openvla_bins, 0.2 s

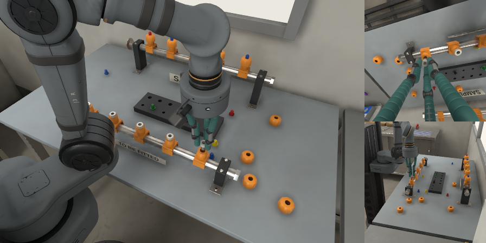R 56 51 601, 6 67 74, -100 7 1, 18. Base. Camera 600, 1 -70 -71

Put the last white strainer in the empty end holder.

127 133 133 128 128 128 32 128 128 128
